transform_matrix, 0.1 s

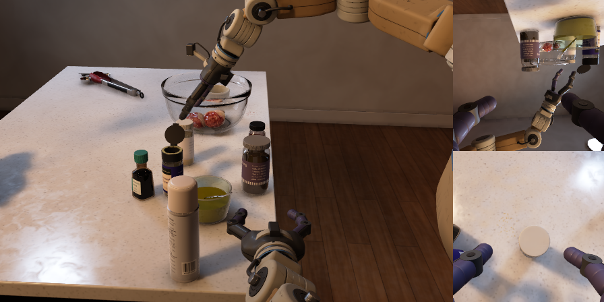R 548 -586 157, 51 -12 -85, -24 -97 0, 74, tips 0 -45 146, 0 45 146. L 363 -173 126, 6 -99 -15, 100 6 0, 67, tips 0 42 146, 0 -42 146. Camera 386 535 581, 6 -90 -43, -100 -7 1
right matrix: 0.824 -0.241 0.513 0.548 -0.207 -0.971 -0.124 -0.586 0.528 -0.004 -0.849 0.157; gripper: 0.074; thumb: 0.000 -0.045 0.146; index: 0.000 0.045 0.146
left matrix: -0.012 0.998 0.059 0.363 0.148 0.061 -0.987 -0.173 -0.989 -0.003 -0.148 0.126; gripper: 0.067; thumb: 0.000 0.042 0.146; index: 0.000 -0.042 0.146

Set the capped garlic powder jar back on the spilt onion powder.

right matrix: 0.827 -0.242 0.508 0.538 -0.208 -0.970 -0.123 -0.563 0.523 -0.004 -0.853 0.195; thumb: 0.000 -0.046 0.146; index: 0.000 0.045 0.147
left matrix: -0.013 0.998 0.060 0.363 0.148 0.061 -0.987 -0.173 -0.989 -0.003 -0.149 0.126; index: 0.000 -0.042 0.147
